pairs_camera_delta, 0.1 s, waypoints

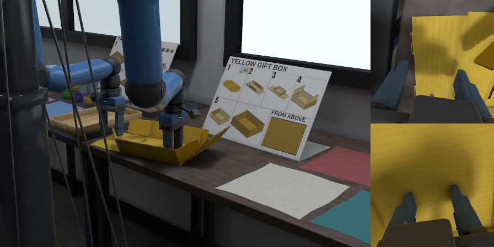R -39 80 1597, 0 96 29, 49 -25 84, 51. L -258 25 1718, 0 98 20, 79 13 -60, 66. Base. Camera 553, 1 -96 -29

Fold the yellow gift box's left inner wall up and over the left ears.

R: position x=-1 y=+7 z=+1 rotation rx=-0.2 ry=+0.0 rz=+0.1 grip=+1 | L: position x=+1 y=+16 z=+3 rotation rx=+0.0 ry=-0.1 rz=-0.2 | base forward=-1 left=+1 turn_left=+0.0
